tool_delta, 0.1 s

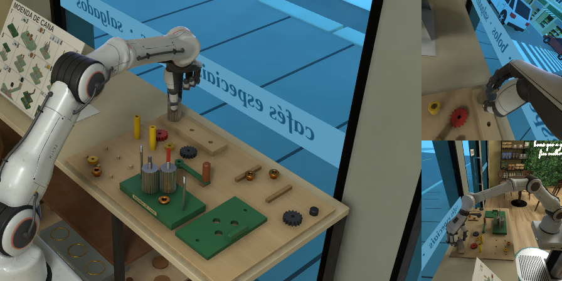R -62 1076 1770, 0 100 0, 0 0 100, 40, tips 21 35 177, 34 96 178, 9 97 178, -14 57 94, -30 56 84. Base. Camera 1176, 3 57 82, 100 -5 0

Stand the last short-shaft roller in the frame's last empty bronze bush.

R499499500500500500482t501511498i499492498m500492498r500501498l500500499 B500500500
